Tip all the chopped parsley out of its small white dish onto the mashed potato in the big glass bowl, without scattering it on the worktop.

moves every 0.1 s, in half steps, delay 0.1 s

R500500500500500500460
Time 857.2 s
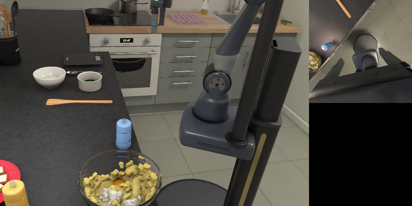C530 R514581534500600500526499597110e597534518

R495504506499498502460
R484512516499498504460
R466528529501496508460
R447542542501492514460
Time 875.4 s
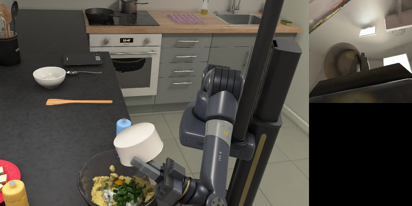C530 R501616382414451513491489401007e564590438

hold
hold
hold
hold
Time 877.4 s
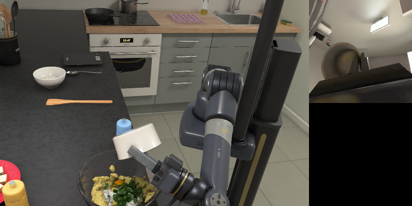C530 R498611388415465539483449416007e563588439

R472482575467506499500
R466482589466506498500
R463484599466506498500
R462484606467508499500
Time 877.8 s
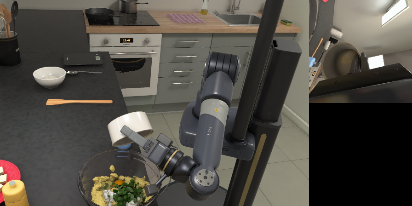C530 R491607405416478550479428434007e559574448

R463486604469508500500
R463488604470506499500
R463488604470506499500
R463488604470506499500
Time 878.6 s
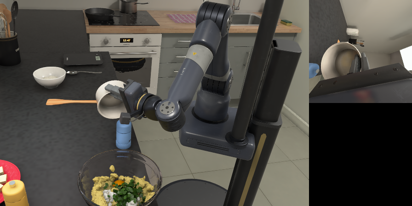C530 R476604448421506561474407475007e555550473

R466494601470506499500
R466494601471506497500
R467496603471506497500
R467496603470506499500
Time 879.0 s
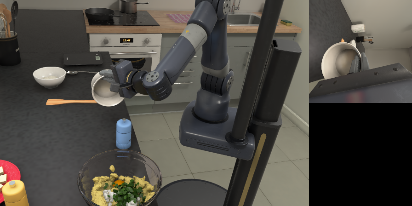C530 R468603471424522561472404499007e556541490

R467496603470504499500
R467496600471504497500
R467498600473506498500
R467500603472506500500
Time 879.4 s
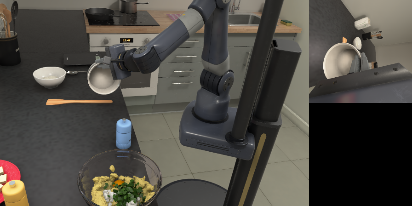C530 R460604495427539556471408526007e561535508

R469498601470504499500
R469500601470504499500
R467500600470506499500
R466502601471506497500
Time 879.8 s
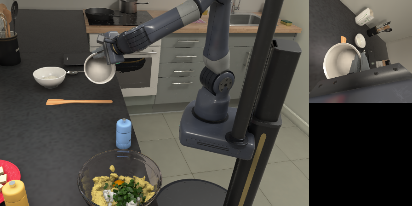C530 R453605518429552548472417548006e565534516

R467502600471504497500
R468504598470504499500
R467504600470504499500
R467508600470504499500
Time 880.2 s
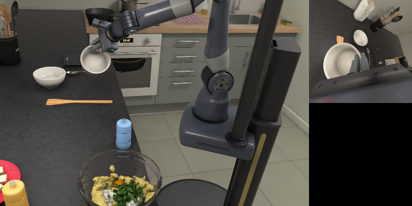C530 R446607539432563537473431567006e562534521

R468514598470506499500
R471524595469506500500
R470534590469504500500
R474548585470504499500
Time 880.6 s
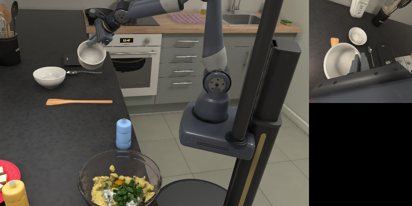C530 R439612561434571524475449582006e552537529

R477560575470506499500
R481572564470506499500
R484582557467504499500
R490588544467504499500
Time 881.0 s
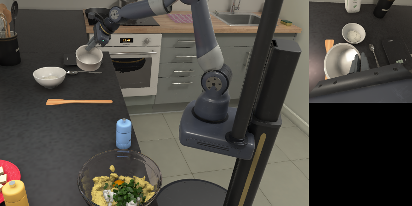C530 R434627577436576510478469593006e539545541

R492594535467506499500
R495594525470506499500
R500590518473504498500
R501574514480502499500
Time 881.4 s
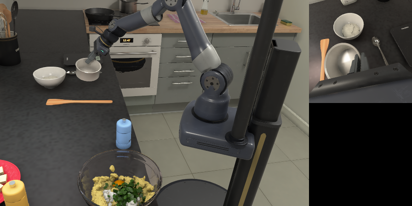C530 R432646584436577497482489598006e530553550

R501558508490502500500
R502542504
R502528501497500500500
R502518504
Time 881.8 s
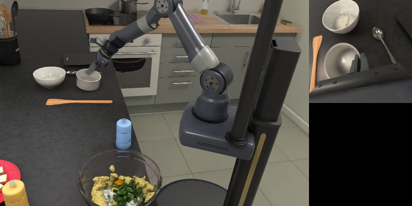C530 R432660586437577491483498599007e524560557

R502514501
R501510498
hold
hold
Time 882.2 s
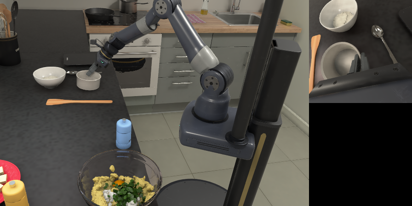C530 R432662587437577490483500599007e523562558

hold
R498506499503500497500
R497504500505500491500
R496502502506500492500
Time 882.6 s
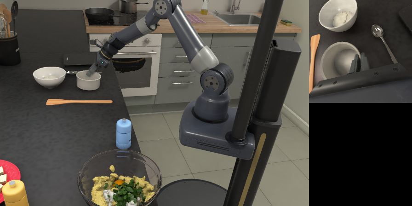C530 R432662587439578490483500599007e523562558

R499502502503500497527
R500502500501500498500
R500500500
hold
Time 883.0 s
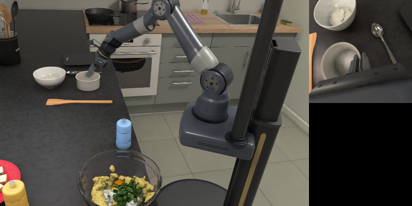C530 R431663588443582492483499599021e522563557

hold
R503498500
R503496500
R507490501
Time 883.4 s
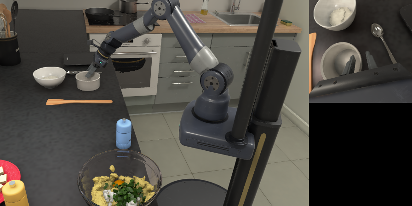C530 R431663588443582492483498599034e522563557

R513480500
R523460503
R530442504
R536430504
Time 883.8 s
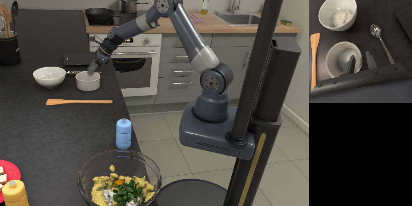C530 R435655588443581492483498599034e527557555

R533424504
R532424503
R527428504
R520446504
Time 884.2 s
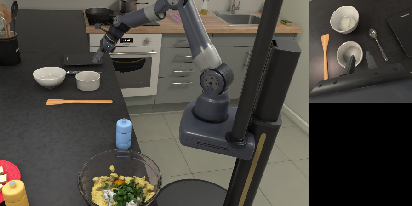C530 R442639589443581492483498599034e536549552

R514466501
R507484501
R503494500
hold
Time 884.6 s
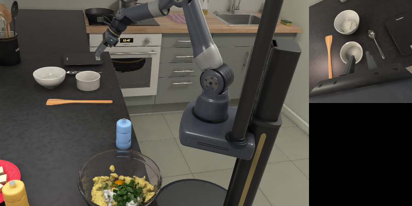C530 R443634589443582492483498599034e539548550

hold
hold
hold
R501500498
R503500497
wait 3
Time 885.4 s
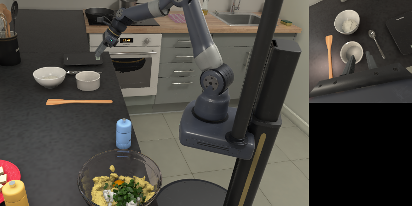C530 R443635589443582492483498599034e539547550

hold
hold
hold
hold
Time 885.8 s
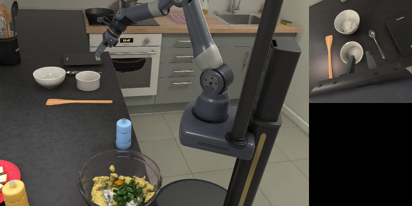C530 R443635589443582492483498599034e539547550

hold
hold
hold
hold
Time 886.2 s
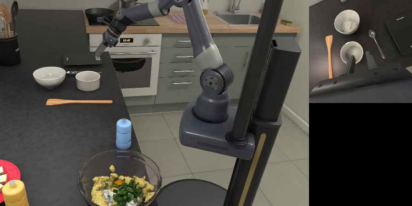C530 R443635589443582492483498599034e539547550

done
